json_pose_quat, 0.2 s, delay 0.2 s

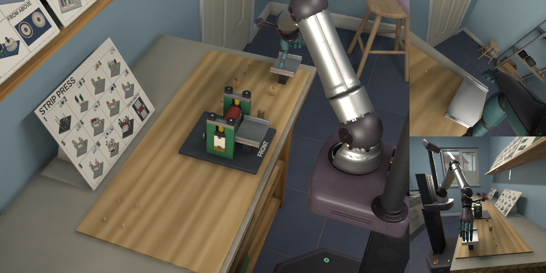R 391 -510 105, -1 1 -100, 0 -100 -1, 96, tips 15 -28 114, 21 122 115, 4 122 116, -13 123 111, -28 117 93. Base. Camera 15 1202 1237, 28 -70 -66, -93 -38 0
{"arm": {"position": [0.391, -0.510, 0.105], "rotation": [0.003, -1.000, 0.001, 0.004], "gripper": 0.096, "thumb": [0.015, -0.028, 0.114], "index": [0.021, 0.122, 0.115], "middle": [0.004, 0.122, 0.116], "ring": [-0.013, 0.123, 0.111], "little": [-0.028, 0.117, 0.093]}, "base": [0.000, 0.000, 0.000]}

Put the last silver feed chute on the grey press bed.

{"arm": {"position": [0.390, -0.509, 0.096], "rotation": [0.001, -1.000, 0.001, 0.003], "middle": [0.004, 0.122, 0.115], "little": [-0.029, 0.118, 0.091]}}
